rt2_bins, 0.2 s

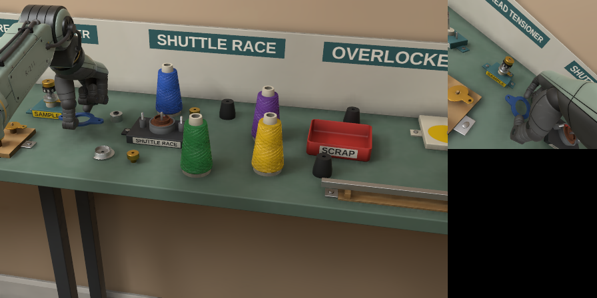R 553 214 28, 0 -1 -100, 93 36 -1, 29, tips 22 24 131, 22 89 131, 8 54 76, -14 52 68. Camera -157 -558 546, 74 45 -50, 53 -85 1

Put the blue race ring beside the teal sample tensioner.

0 128 129 117 128 128 128 225 128 128 128 128 128 128 128 128 128 128 128 128
